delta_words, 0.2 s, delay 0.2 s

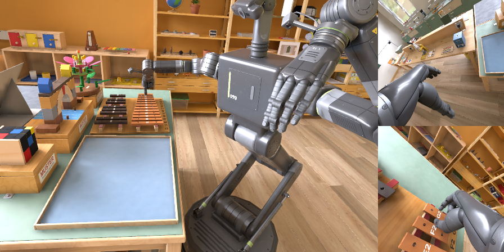R -249 528 1528, 0 100 1, -18 0 98, 14, tips 15 28 124, 15 68 126, 6 44 68, -10 41 60, -22 40 55. L 207 182 449, 0 100 0, 76 0 65, 96, tips 15 12 123, 21 -106 124, 4 -106 125, -13 -107 122, -28 -104 102. Base. Camera 586, 3 44 90, 100 -7 0

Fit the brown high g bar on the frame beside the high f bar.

R right 6 up 55 away 3 cw 1 open 6t500496500i500501500m500499502r500500503l500500502 L right 0 B500500500
